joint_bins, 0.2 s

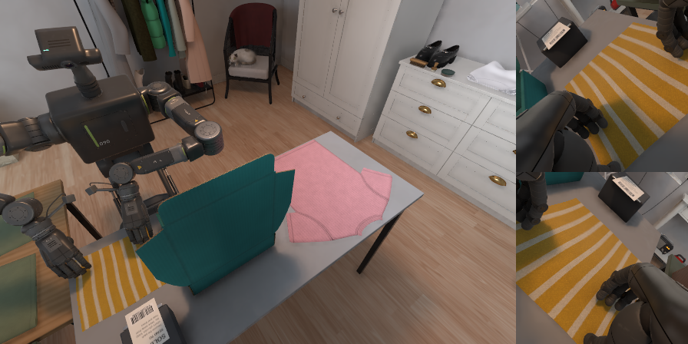R joints -40 122 27 129 47 -37 80, 447 -244 29, -1 5 -100, 98 21 0, 44, tips 14 17 124, 21 77 125, 4 77 125, -12 78 122, -27 79 109. L joints 92 14 -94 112 44 -83 90, 448 -69 27, -1 -5 -100, -98 22 0, 45, tips 15 -17 124, 21 -77 125, 4 -77 125, -12 -77 122, -27 -79 109. Torso joints 190. Base. Camera 1066 26 782, -59 39 -71, 57 82 -1

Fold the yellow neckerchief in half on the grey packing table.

124 127 129 127 124 128 130 117 128 128 128 128 128 128 128 128 128 128 128 128 128 128 128 127 129 127 128 126 129 128 119 128 128 128 128 128 128 128 128 128 128 128 128 128 128 128 128 128 128 128
